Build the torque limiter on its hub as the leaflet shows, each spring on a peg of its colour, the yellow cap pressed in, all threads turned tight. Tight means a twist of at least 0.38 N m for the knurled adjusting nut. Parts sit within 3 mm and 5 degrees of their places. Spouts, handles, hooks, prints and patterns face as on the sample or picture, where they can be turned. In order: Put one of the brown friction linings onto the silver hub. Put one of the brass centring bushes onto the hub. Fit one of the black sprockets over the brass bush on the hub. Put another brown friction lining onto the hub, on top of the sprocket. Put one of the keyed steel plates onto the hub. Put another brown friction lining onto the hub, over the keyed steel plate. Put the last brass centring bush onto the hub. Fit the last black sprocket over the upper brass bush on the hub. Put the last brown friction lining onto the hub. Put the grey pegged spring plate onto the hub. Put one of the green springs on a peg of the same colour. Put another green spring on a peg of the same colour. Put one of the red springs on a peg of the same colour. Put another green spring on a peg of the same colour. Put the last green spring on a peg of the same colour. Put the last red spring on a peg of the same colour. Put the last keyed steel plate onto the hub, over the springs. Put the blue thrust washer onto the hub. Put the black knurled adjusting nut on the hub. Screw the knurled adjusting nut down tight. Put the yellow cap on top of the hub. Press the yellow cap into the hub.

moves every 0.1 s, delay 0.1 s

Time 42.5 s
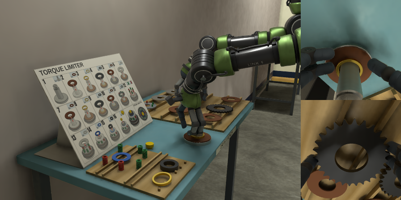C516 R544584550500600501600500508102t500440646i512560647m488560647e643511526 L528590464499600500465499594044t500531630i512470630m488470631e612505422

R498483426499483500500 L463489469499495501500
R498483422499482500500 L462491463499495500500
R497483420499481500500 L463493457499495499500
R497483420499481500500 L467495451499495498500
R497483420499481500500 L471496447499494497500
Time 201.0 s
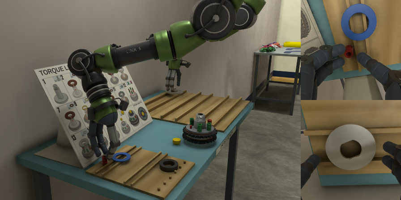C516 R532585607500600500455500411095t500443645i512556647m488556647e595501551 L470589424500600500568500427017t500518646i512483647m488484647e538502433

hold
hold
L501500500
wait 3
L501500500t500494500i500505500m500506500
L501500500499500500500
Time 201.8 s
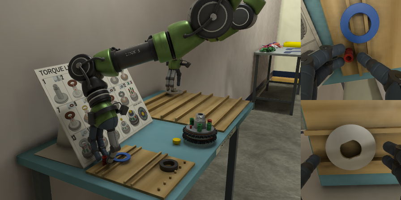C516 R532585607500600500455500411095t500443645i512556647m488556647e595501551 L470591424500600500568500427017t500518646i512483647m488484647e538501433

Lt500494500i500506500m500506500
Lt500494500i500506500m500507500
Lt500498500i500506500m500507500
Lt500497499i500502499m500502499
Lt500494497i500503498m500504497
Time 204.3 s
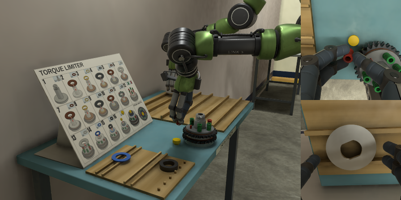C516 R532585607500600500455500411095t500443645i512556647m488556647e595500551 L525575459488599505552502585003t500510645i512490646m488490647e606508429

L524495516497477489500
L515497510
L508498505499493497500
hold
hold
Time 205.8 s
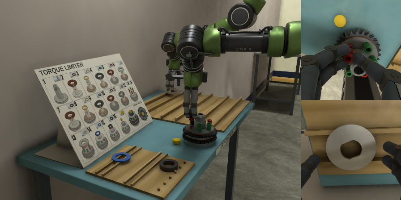C516 R532585607500600500455500411095t500443645i512556647m488556647e595500551 L533574464500600500529500596003t500510645i512490646m488491647e610506423

R502508500 L499505501
R502512500 L499508501
R501513499 L500508501
R501512499 L500509500
R501510499 L500508500
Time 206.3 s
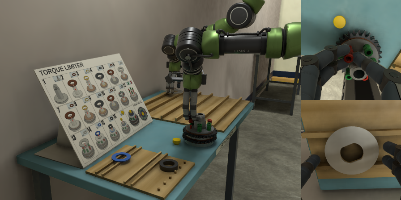C516 R532589607500600500455500411095t500443645i512556647m488556647e593500552 L533576464500600499529501596003t500510646i512490646m488491646e609506423

L501508499
L501507500
hold
hold
hold
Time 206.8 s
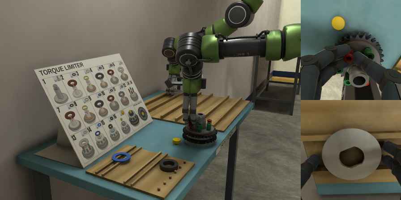C516 R532592607500600500455500411095t500443645i512556647m488556647e592499552 L533579465500600499529501596003t500510646i512490646m488491646e609506423

L500500499
hold
hold
R501500500t500509500i500492500m500492500 Lt500496498i500503499m500504499
Rt500503500i500499500m500499500 Lt500499500i500501500m500501500
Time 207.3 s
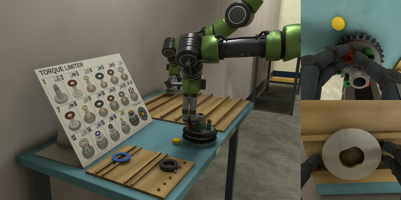C516 R532592607500600500455500411095t500444645i512556647m488556647e592499552 L533580464500600499529501596003t500510646i512490646m488491646e609506423

Rt500508501i500495501m500495501 L501501499t500502500i500498500m500499500
Rt500506500i500495500m500499500 Lt500503500i500497500m500497500
Rt500505500i500496500m500501500 Lt500504500i500496500m500496500
Rt500501500i500501500m500500499 L501499500t500504500i500496500m500496500
Rt500506500i500496500m500494500 L501497500t500504500
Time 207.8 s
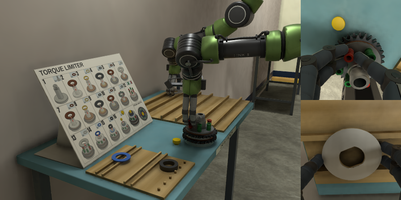C516 R532592607500600500455500411084t500451645i512551647m488553647e592499552 L533580464500600499529501596009t500513646i512486647m488487647e609506424

Rt500513499i500490500m500489500 L501495500t500504500i500500499
Rt500516499i500487500m500487501 L501492500i500501500
R501497499 L500489499t500501500
R501492499500498500500t500517499i500485500m500486500 L499485498501502502500i500500501
R501486497501495500500 L496482495502505504500i500499500m500499500
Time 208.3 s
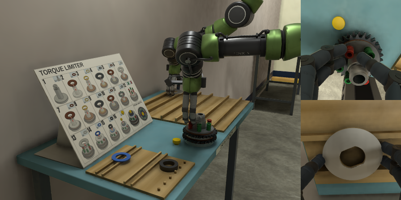C516 R532592607500600500455500411081t500453645i512551647m488551647e593499552 L532577465500600499529501596015t500517646i512486646m488485647e609506423

R501481487501491500500 L490485489504513509500t500499500
R503480475500487500500 L482489481506520515500
R504481459500482500500 L474495474505528521500
R505484446500478500500 L468498468502533525500
R506486434500474500500 L462501465497538525500
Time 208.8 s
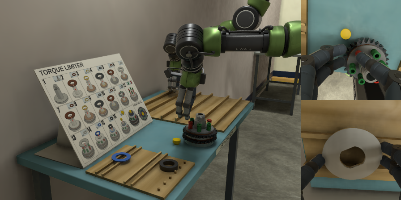C516 R532585598500600500470500404081t500453645i512550647m488551647e603505543 L525573459483598508551502586015t500517646i512485646m488484647e611506429

R507488427500471500500 L458503462491540523500
R507489423500470500500 L454503461485542518500
R507489422500469500500 L453503460480542513500
R507489421499469500500 L452503459477543509500
R507489421499469500500 L451503459475542505500
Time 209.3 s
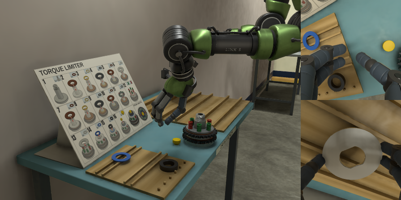C516 R534581571500600501507501400081t500453645i512550647m488551647e618510533 L508574445462592511583529548015t500517646i512485646m488484647e601509433

R508489421499469500500 L451502459475542501500
R508490422499469500500 L451502460475542496500
R507490422499469500500 L452502462478542489500
R507490421499469500500 L453502464481541483500
R507490421499469500500 L457504467486538478500
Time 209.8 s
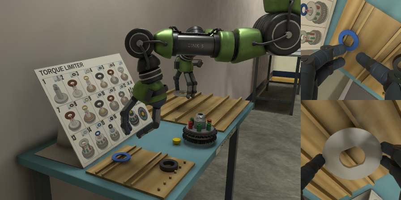C516 R536576536500600501553501415081t500453645i512550647m488551647e631511529 L486575427468595502592532476015t500517646i512485646m488484647e570511432

R507489421499469500500 L462507471491534476500
R507489421499470500500 L472510478495528478500
R508489421499470500500 L482512485498522482500
R508489421498469500500 L492509492499514489500
R508490422498469500500 L498504497500507495500
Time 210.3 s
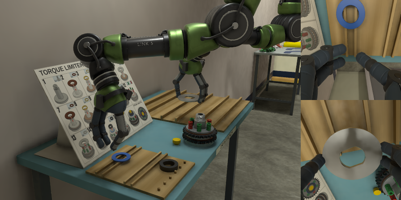C516 R538572503500600501584501446081t500453645i512550647m488551647e631511528 L473580417498600500577502436015t500517646i512485646m488484647e544504431

R507490425499470500500
R507491429499473500500
R505495438499476500500
R504499447499480499500
R503505462499484499500
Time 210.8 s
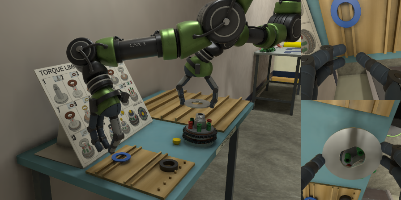C516 R539569477500600501598501479081t500453645i512550647m488551647e626511524 L472580417500600500574500433015t500517646i512485646m488484647e543504431

R503509475499488500500
R502508488499493500500
hold
hold
hold
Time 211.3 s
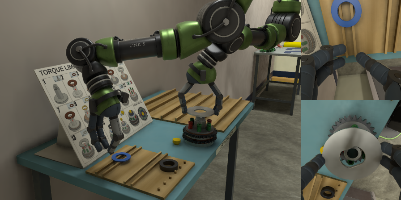C516 R540572466500600500600500496081t500453645i512550647m488551647e623510521 L472580417500600500575500433015t500517646i512485646m488484647e543504431

hold
hold
hold
R502499500 L501498501
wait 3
Lt500501500
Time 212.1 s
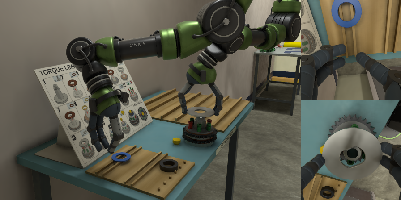C516 R540572466500600500600500496081t500453645i512550647m488551647e623510521 L472580417500600500575500433015t500517646i512485646m488484647e543504431

Lt500509503i500491503m500492502
Lt500527506i500473506m500473505
Lt500545503i500456503m500456503
Lt500546498i500454498m500454498
Lt500535494i500464494m500464494
Li500479495m500479495
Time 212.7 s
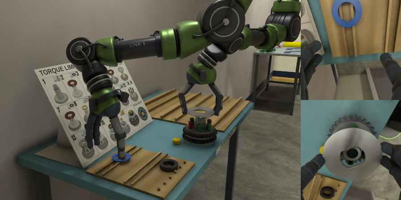C516 R540572466500600500600500496081t500453645i512550647m488551647e623510521 L472580417500600500575500433104t500562649i512440650m488441650e543504431

hold
hold
R501502501500499500500 Lt500496500i500504500m500504500
R502505502 Lt500488500i500512500m500512500
R502509502 Lt500488500m500512500
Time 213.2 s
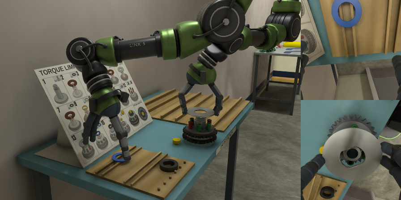C516 R540573466500600500600500496081t500453645i512550647m488551647e623510521 L472580417500600500575500433121t500570646i512431647m488431647e543504431

R502510501 Lt500489499i500510499m500511499
R501510501 Lt500489500i500511500m500511500
R501510500 Lt500489500i500511500m500511500
R501508500 Lt500488500i500512500m500512500
R501507500 Lt500489498i500511499m500512499
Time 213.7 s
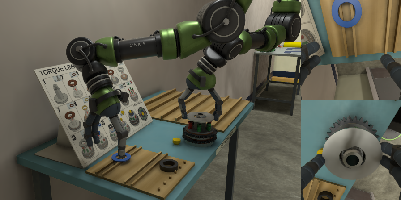C516 R540577466501600500600499496081t500453645i512550647m488551647e623510521 L472580417500600500575500433086t500552646i512449647m488449647e543504431

R501505500 Lt500489493i500512494m500512494
R501503501 Lt500488488i500512489m500512489
Lt500488487i500512487m500511487
Lt500496500i500502500m500502500
Lt500498497i500501497m500501497
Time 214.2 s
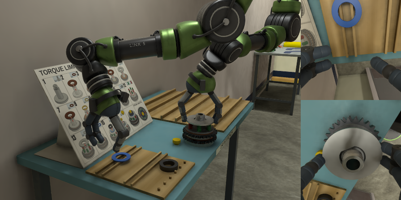C516 R540579466500600500600500496081t500453645i512550647m488551647e623510521 L472580417500600500575500433052t500535634i512466635m488466635e543504431

R502499500 Lt500499499i500500499m500500499
Lt500493495i500506496m500506496
Lt500499496i500501496m500501496
Lt500499499i500501499m500501499
Lt500496498i500503498m500503498
Lt500500499i500499500m500499500
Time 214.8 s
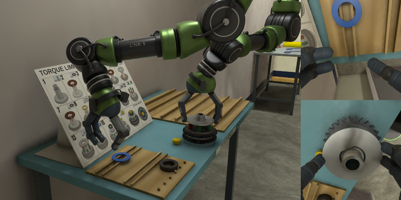C516 R540579466500600500600500496081t500453645i512550647m488551647e623510521 L472580417500600500575500433047t500532631i512468633m488468633e543504431

R502499501 Lt500496498i500503499m500503499
Lt500503499i500499498m500499498
Li500500498
Lt500503500
hold
hold
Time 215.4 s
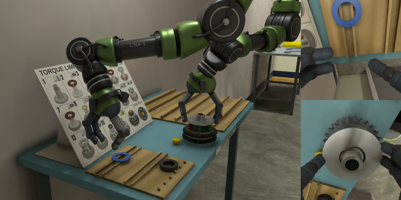C516 R540579466500600500600500496081t500453645i512550647m488551647e623510521 L472580417500600500575500433047t500533630i512469631m488468631e543504431

R501500501t500509500i500492500m500493500 L506503509
Rt500499500i500500501m500500501 L510509517
Rt500498500i500502500m500501500 L516515526500500499500
Rt500497500i500503500m500503500 L518518531
R501498500t500497500i500503500m500503500 L518517530
R501494501t500493500i500505500m500505500 L515514525
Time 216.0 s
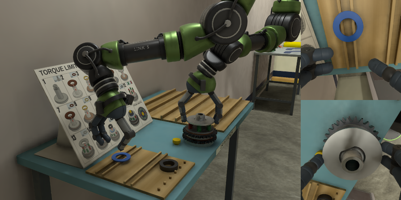C516 R540579466501600500600499496086t500450645i512553647m488553647e623510521 L477585425501600500575499433047t500533630i512469631m488468631e547505434

R503488502t500494500i500502500m500503500 L510508515
R505483507t500496500m500500499 L506504507
R511482517
R517484529m500499500
R525487542500501500500
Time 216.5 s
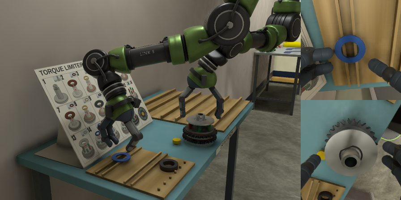C516 R541575468500600500600500496094t500444645i512555647m488555646e625511523 L480588430501600500575499433047t500533630i512469631m488468631e548506435

R530489551
R534490559
R535490562500501500500
R535491560
R533492556
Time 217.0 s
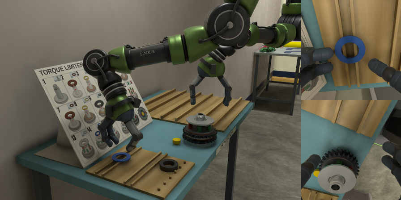C516 R554570491500600500600500495094t500444645i512555647m488555647e647510538 L480588430501600500575499433047t500533630i512469631m488468631e548506435

R529493549500501501500
R525494542
R519495532
R514496524501501500500
R509498514
